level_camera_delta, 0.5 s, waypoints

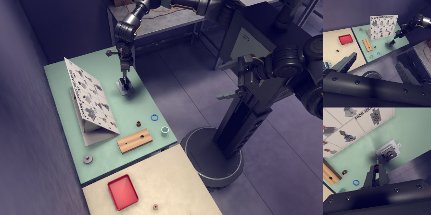R -153 969 895, -9 100 -1, -13 0 99, 11. L 242 584 520, -64 73 24, 18 -16 97, 110. Base. Camera 1162, 5 82 57, 100 -6 0

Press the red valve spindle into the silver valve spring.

R488490557500509500489 L500500499 B500500500
